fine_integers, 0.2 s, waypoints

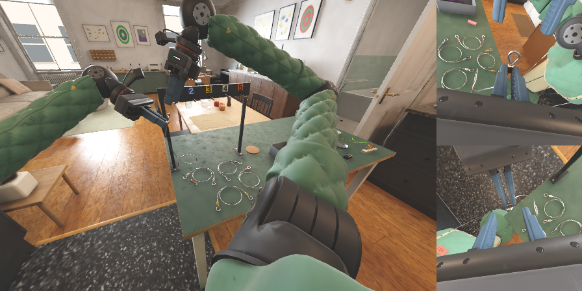R 466 -375 432, 27 32 -91, 45 -88 -18, 44. L 491 -347 360, -79 -30 -53, -45 88 18, 8. Camera 118 -75 553, 44 -72 -54, -85 -53 1
46561,-37498,43202,-27684,-6132,-4988,4395,49067,-34717,36026,5978,-20471,857,820

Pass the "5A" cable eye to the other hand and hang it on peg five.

46624,-37246,42523,-27545,-6311,-5179,4095,49055,-34681,36052,5975,-20468,863,46
